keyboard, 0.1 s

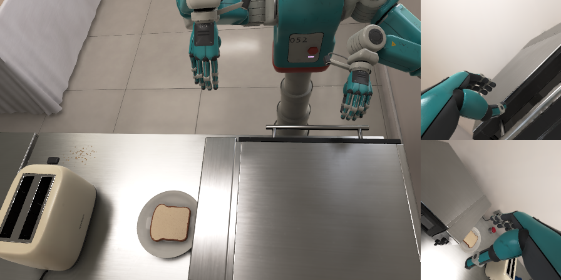R -61 447 408, 0 100 0, -10 0 -99, 63, tips 10 -8 81, 14 69 82, 3 70 83, -8 70 80, -19 69 68. L 202 612 395, -28 79 -55, 14 60 79, 28, tips 10 -13 82, 14 -51 83, 3 -51 82, -8 -52 80, -19 -54 72. Camera 1814, -13 86 49, 99 15 0

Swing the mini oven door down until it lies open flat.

L> a1 f10 w2 k3 e1 j2 z3
